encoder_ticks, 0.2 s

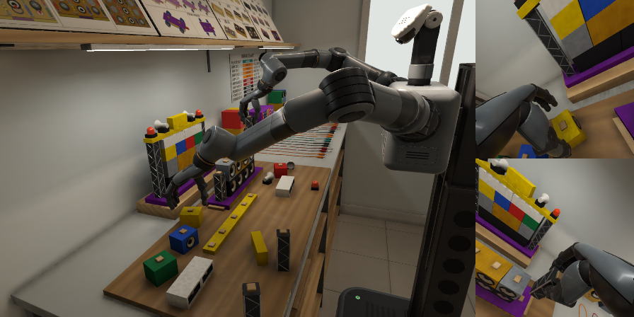R joints 110 51 -90 83 -95 69 -119, 626 -25 248, 0 0 -100, 100 -5 0, 25, tips 17 28 123, 25 68 125, 6 70 124, -14 63 121. L joints 100 83 -122 97 69 -36 67, 661 415 94, 0 0 -100, -96 -28 0, 73, tips 17 -2 124, 28 -91 125, 6 -91 125, -17 -91 121. Torso joints 629. Base. Camera 197 1074 508, 39 -86 -34, -92 -39 -5
3301,2630,1023,2989,962,2836,691,25,17,28,123,25,68,125,6,70,124,-14,63,121,3188,2989,662,3155,2834,1637,2808,73,17,-2,124,28,-91,125,6,-91,125,-17,-91,121,629,0,0,2048

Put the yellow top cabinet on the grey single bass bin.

3257,2629,1009,3009,929,2780,693,10,19,44,119,24,58,121,6,64,122,-14,63,121,3188,2990,662,3156,2832,1638,2809,72,17,-2,124,27,-91,125,6,-92,125,-16,-91,121,629,0,0,2048
